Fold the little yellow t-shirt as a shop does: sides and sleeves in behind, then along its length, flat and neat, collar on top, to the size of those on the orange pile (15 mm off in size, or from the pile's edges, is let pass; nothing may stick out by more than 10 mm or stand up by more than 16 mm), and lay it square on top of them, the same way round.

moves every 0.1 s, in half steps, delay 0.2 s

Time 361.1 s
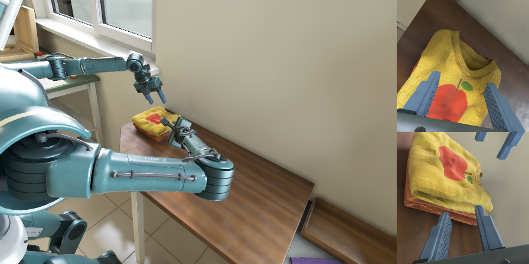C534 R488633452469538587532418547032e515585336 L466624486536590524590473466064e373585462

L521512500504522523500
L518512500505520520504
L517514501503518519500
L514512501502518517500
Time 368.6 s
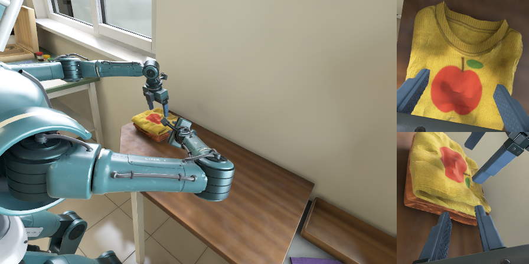C534 R488633452469538587532418547032e516585336 L466634477512598516580500440085e386584457

hold
hold
hold
hold
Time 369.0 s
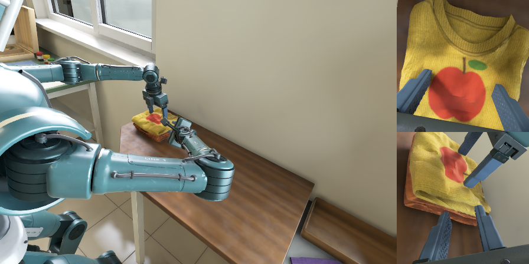C534 R488633452469538587532418547032e516585336 L466637477512598516580500440081e386585457

hold
L500498500
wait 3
L500502500
L500506500
L500512500501500499500
L500512500
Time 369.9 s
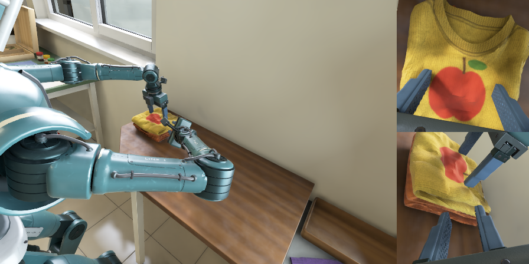C534 R488633452469538587532418547032e516585336 L466637477512598516580500440081e386585457

L500512500
L500512500500500500497
L500514500
L500512500
